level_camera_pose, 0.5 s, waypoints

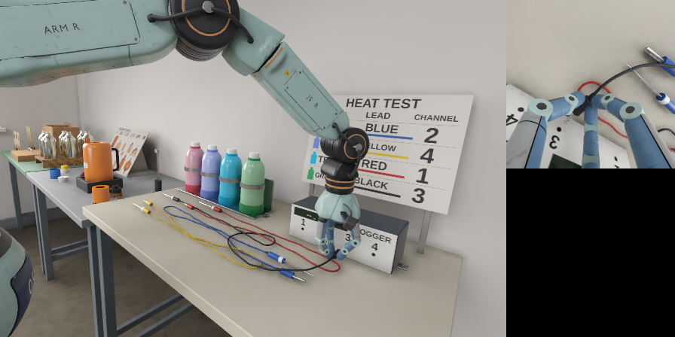R 201 299 556, 4 100 6, -85 1 53, 8, tips 0 -17 148, 8 5 147, -8 5 148. Base. Camera 345, 1 20 98, 100 -6 0
R550575389504600506415501553008t500500500i500500500m500500500 B500500500

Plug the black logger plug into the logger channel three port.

R554575393504600506415501553000t500512495i498494498m504492497
